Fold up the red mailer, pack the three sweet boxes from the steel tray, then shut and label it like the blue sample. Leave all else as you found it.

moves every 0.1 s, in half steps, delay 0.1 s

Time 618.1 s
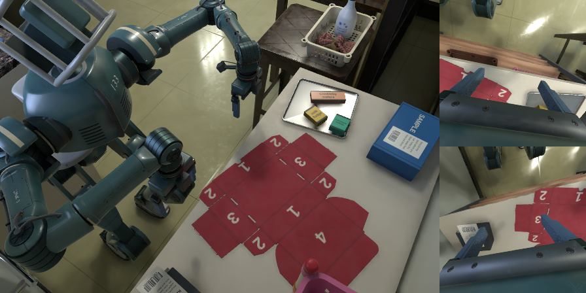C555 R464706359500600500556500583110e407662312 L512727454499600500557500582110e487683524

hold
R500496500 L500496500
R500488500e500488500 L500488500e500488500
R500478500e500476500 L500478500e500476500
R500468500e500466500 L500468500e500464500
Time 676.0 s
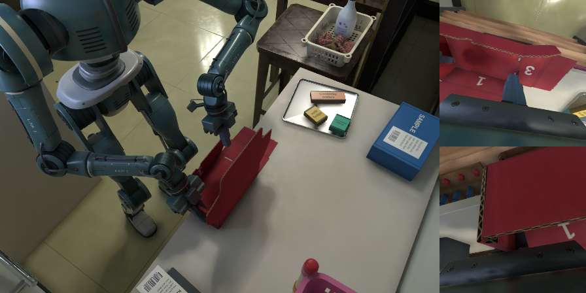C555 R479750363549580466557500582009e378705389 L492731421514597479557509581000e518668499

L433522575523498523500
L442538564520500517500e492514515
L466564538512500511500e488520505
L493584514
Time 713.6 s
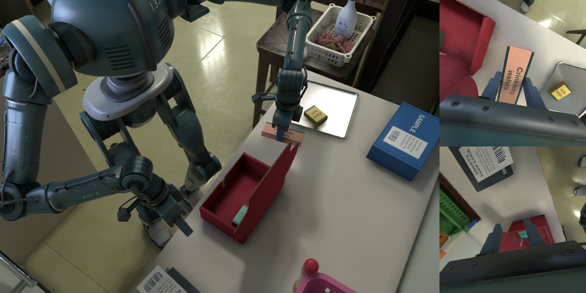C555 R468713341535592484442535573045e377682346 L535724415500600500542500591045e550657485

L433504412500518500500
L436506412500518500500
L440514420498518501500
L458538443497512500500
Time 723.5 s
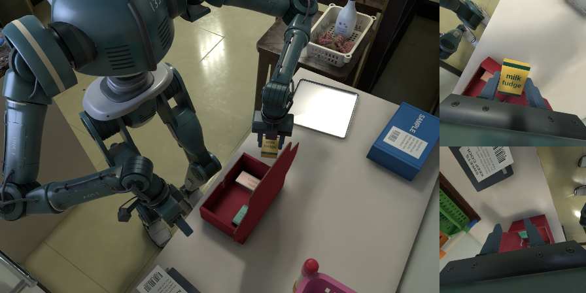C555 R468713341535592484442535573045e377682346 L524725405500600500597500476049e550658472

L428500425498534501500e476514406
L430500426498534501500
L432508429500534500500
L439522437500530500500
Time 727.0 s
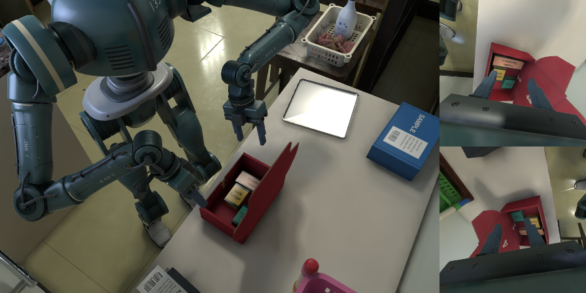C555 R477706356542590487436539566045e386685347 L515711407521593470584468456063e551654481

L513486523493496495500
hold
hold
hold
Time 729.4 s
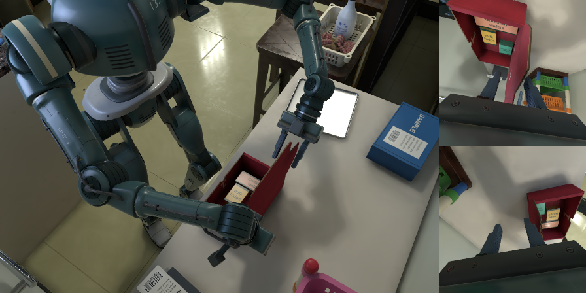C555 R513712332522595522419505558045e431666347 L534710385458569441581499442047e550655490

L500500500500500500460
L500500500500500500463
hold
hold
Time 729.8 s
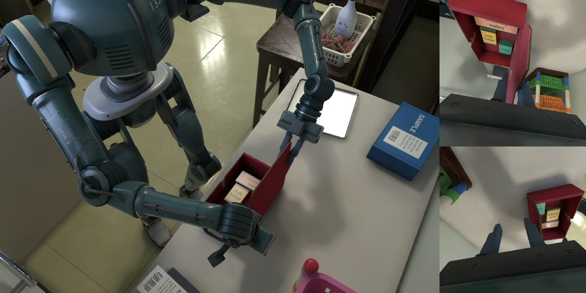C555 R513712332522595522419505558045e431666347 L534710385458569441581499442015e550655490

hold
hold
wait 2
R498500501
R486502505
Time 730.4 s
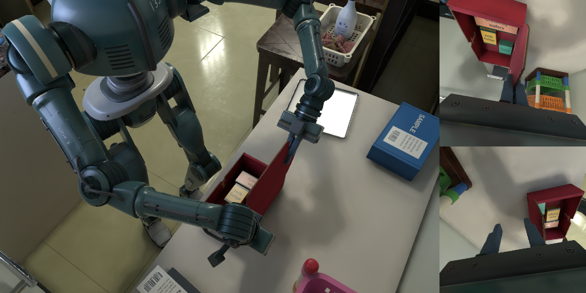C555 R513712332522595522419505558045e431666347 L534710385458569441581499442003e550655490

R470502511502500499500
R459506523509498495500
R458512537515498490500
R470516548521498484500
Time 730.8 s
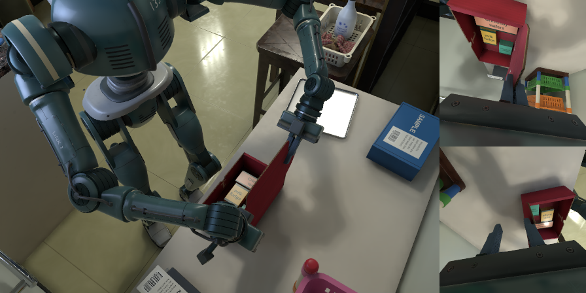C555 R505713337526593527419506558044e421673345 L534710385458569441581499441003e550655490

R487518554525498483500
R502516551528498483500
R514514543528498481500
R522512537530498479500
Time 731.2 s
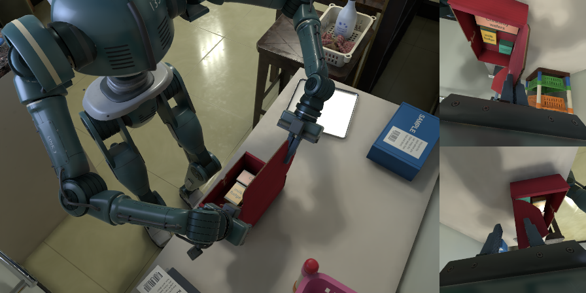C555 R504715345536583542419505558045e415679347 L534710385458569442581499441003e550655490

R528510532528498481500
R534506523525498480500 L499500496500498500500
R534506518521498482500
R523504511512500489500
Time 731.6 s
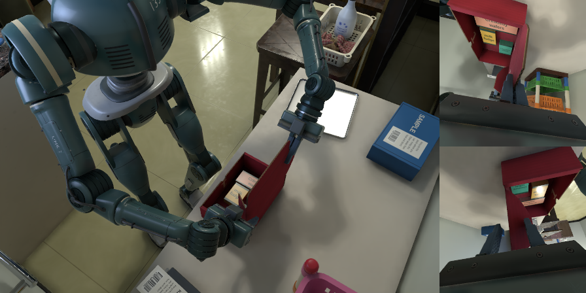C555 R510717351546566559418505557045e418684353 L535710385458569441581500442003e550655490

hold
hold
hold
R500502503504500505460
R497504505508500509460
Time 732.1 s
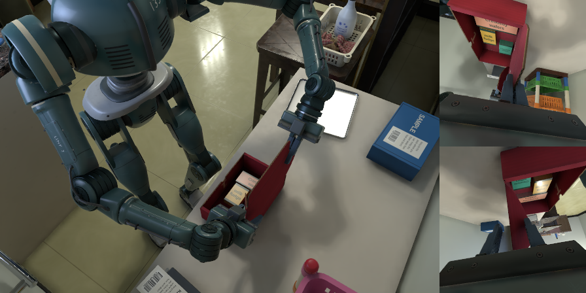C555 R511717352547565560419505558045e419684353 L535710385458569441582500442003e550655490

R497502503505500506460
L497500500
hold
hold
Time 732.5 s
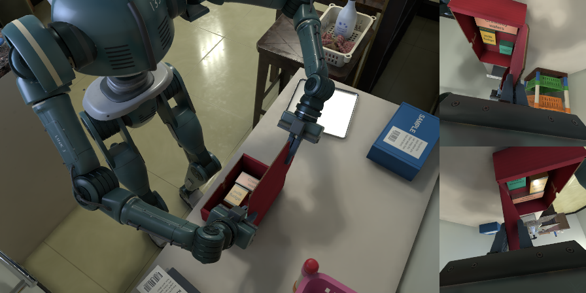C555 R510718352544564563418500558015e420683353 L534710385459569441582500442003e550655490

hold
hold
L500500500500498500540
L500500500500498500540
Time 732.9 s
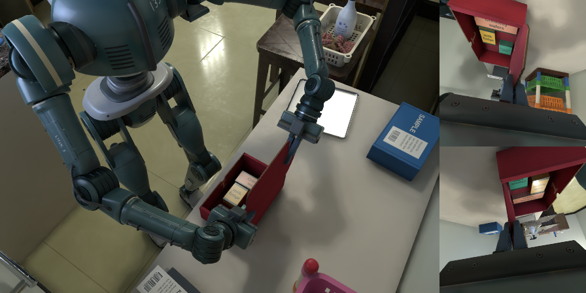C555 R510718352544564563418500557006e420683353 L534710385458569441581500442003e550655490

L500500500500500500539
hold
hold
hold
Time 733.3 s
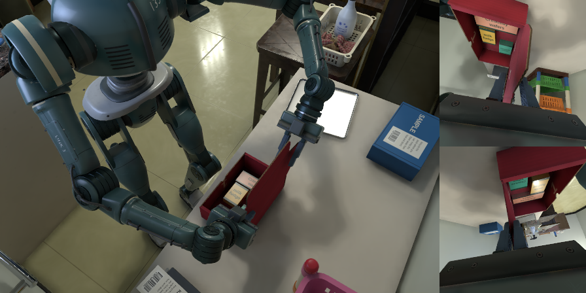C555 R510718352544564563418500557006e420683353 L534710385458569441581500442038e550655490

hold
hold
L501498502502500499500
L509486513509500492500
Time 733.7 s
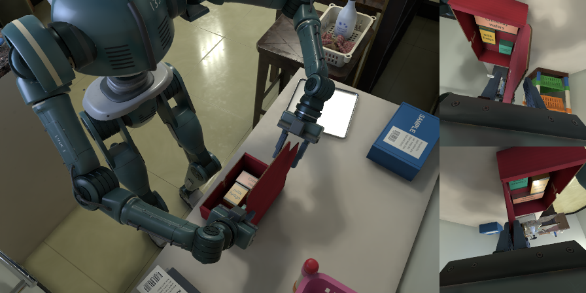C555 R510718352544564563418500557006e420683353 L534710385459570441581500442046e550655490

L518474527517500483500
L525464534523498477500
L528464534526498475500
L538468522524498476500
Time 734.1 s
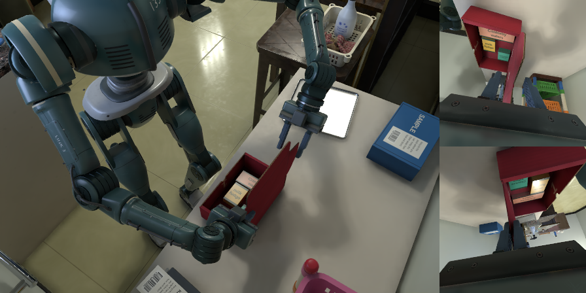C555 R510718352544564563418500557006e420683353 L538704391469581451582497442046e552649492

L546476504524500479500
L552500483521500484500
L551526471518498487500
L534556481515498490500
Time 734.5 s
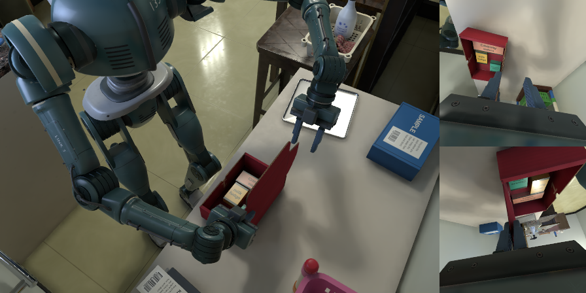C555 R510718352544564563418500557006e420683353 L550703389482593467581495442046e554645482

L510570499509500492500e497516479
L483554523502500499500e498510515
L464526535493500504500
L449514529482502510500
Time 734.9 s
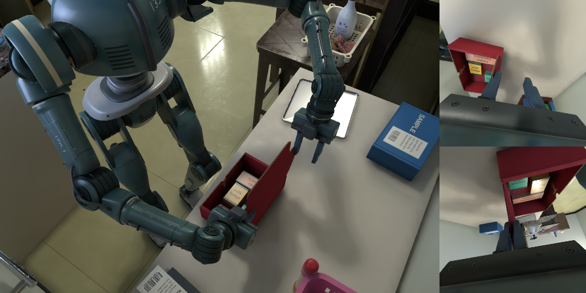C555 R510718353544564563418501557006e420683353 L548713392484594468582494442045e553648484

R502500499 L438518514478502517500
L438522493474504522500
L443522475470506524500
L461512468467504523500
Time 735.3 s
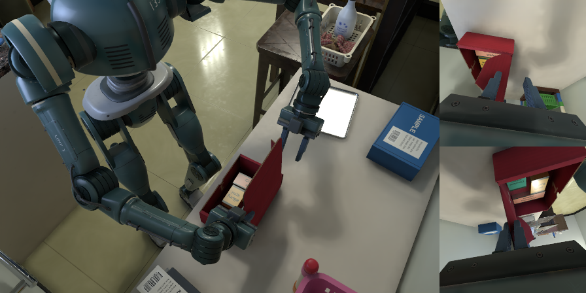C555 R510718352543564563417501556008e420683353 L538716393473585455581495442045e552650490

L474510464469502522500
L487506461470500521500
L494506463476502518500
L499504477485500510500
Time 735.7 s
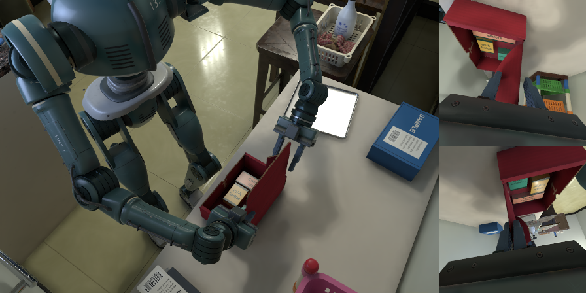C555 R510718352544564563418500557006e420683353 L533718384459567438581495442046e549660491

L499502490
hold
hold
L497502503504500505460
L494502502505500509460
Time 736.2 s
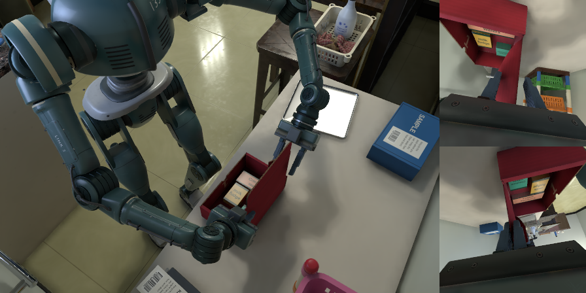C555 R510718352544564562418500558006e420683353 L533718383458564436581495442046e548661490

L496502501504500507460
L500500500501500502465
hold
L497500500
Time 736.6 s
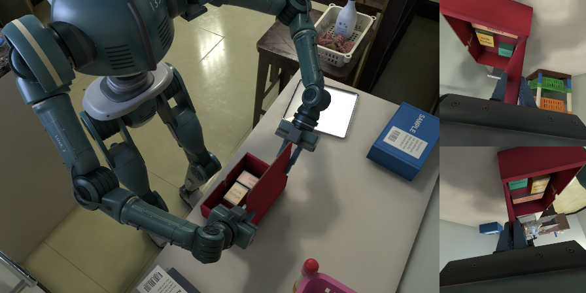C555 R510718353544564563418500557006e420683353 L533718384456564438581500442013e548661490

hold
hold
R502500499500504500540
hold
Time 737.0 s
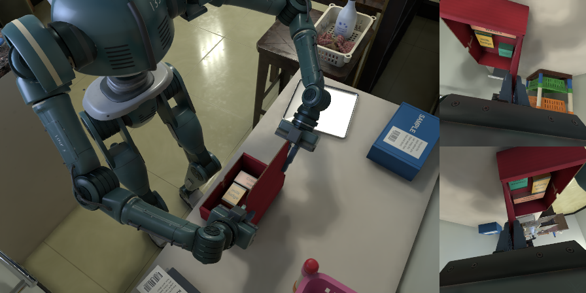C555 R510718352543564563417500556006e420683353 L533718384455564438581500441006e548661490

R500500500
hold
hold
hold
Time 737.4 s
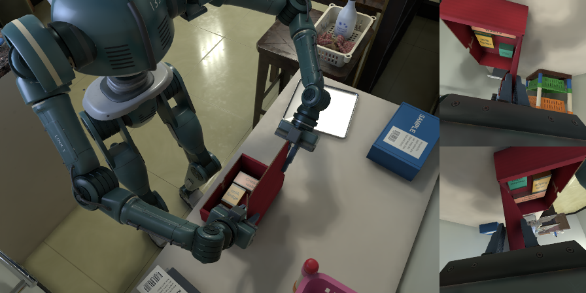C555 R510718352544564562418500558041e420683353 L533718384456564438581500442006e548661490

hold
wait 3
R499500498
R492498494490500501500
R482494486479500503500
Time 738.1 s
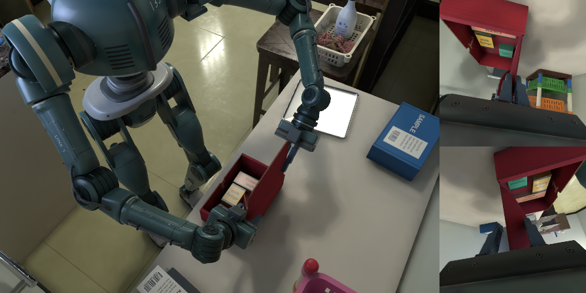C555 R510718352544565562418501558046e419683353 L533718384456564438581500442006e548661490

R474492480474502510500
R472490474472502517500
R472490468470502521500
R477486465472502522500
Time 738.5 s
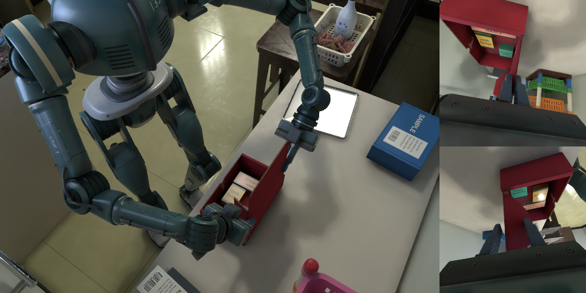C555 R504716347539580546419506558046e414681348 L533718384456564438581500442006e548661490

R485466468472502517500
R493440474472502511500
R504420478473502508500
R517408477468502506500
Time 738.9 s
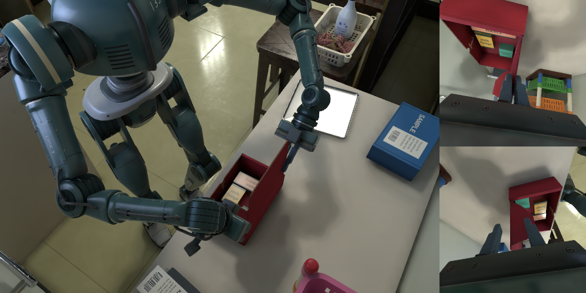C555 R502708341531590530419508558046e415676345 L533718384456564438581500442006e548661490

R541418477467504508500
R564438481467506508500
R573462510470506508500
R571478544473504505500
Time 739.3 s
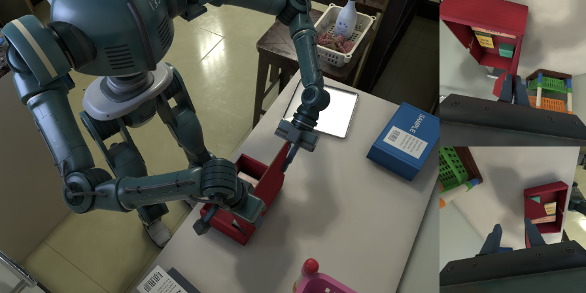C555 R512690337526597503420519557046e430662344 L533718384456564438581500442006e548661490

R565488568479504503500
R557494577483504502500
R543498582486504502500
R526500581490502501500
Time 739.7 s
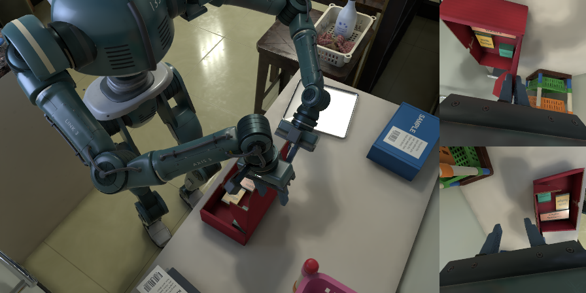C555 R525688352523597487421526556046e443659353 L533718384456564438581500442006e548661490

R504504577496500501500
R484514570501500504500
R471532558508500509500
R465548544512500514500
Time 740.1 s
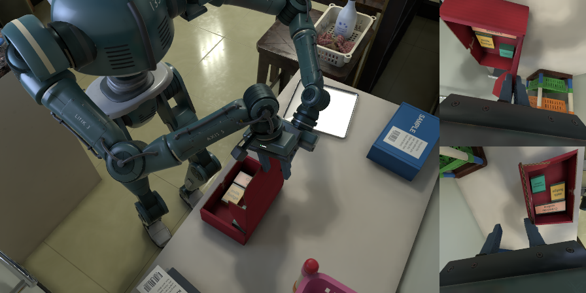C555 R525689367521596484421526556045e445662357 L532718384455565438580499440007e548661490

R468564531516500518500
R479570518517500520500
R489562512513500515500
R494546508508498509500
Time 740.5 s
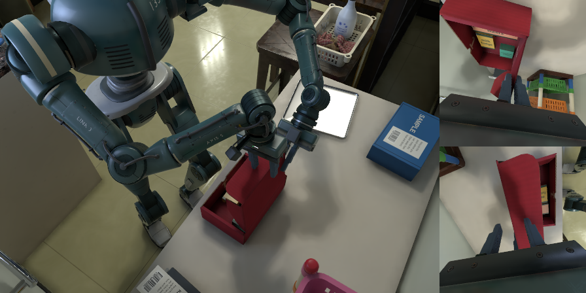C555 R520699372510599492419513558045e445666359 L532719384455565438580499440007e548661490

R495530504
hold
hold
hold
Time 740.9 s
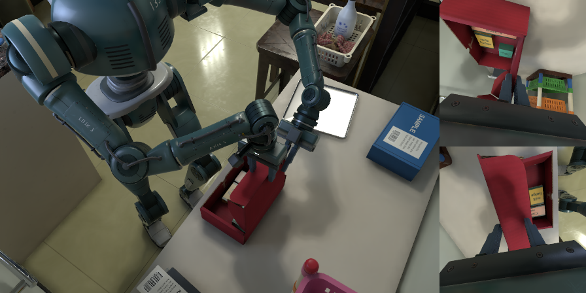C555 R519705373506600495418508557046e445668360 L533718384456565438581499441006e548661490

R499506498 L500498497501498502540
hold
hold
L500502500
